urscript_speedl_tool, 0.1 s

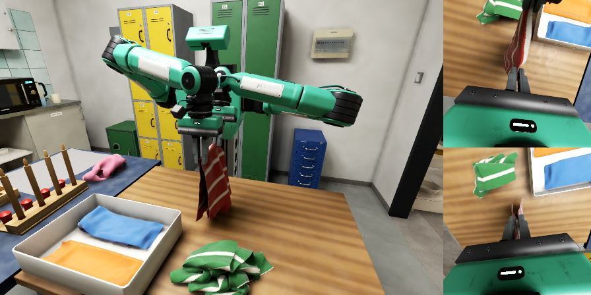R -58 250 528, -1 100 -8, -96 1 28, 10. L -16 249 656, -10 93 -35, -96 0 28, 4. Base. Camera 516, 0 38 93, 100 0 0

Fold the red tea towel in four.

speedl(in_tool([0.099, 0.027, -0.066, 0.07, 0.13, 0.02]), a=5) # right
rq_move(242) # right
speedl(in_tool([0.109, 0.032, -0.030, 0.02, 0.09, 0.02]), a=5) # left
rq_move(246) # left
set_base([0.000, 0.000, 0.00])
